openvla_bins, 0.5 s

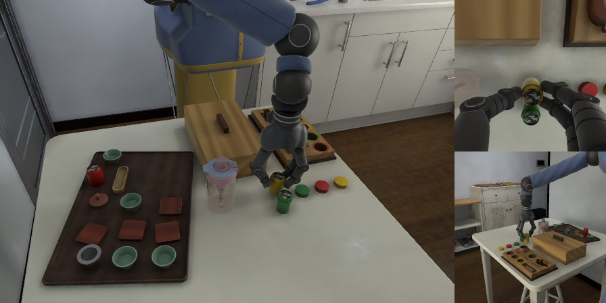R 126 70 847, -3 78 62, 97 -13 20, 29, tips 0 -26 177, 15 27 178, -15 25 178. Camera 636, 3 -78 -62

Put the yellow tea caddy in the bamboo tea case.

157 57 152 128 128 128 23 128 128 128 128 128 128 128 128 128
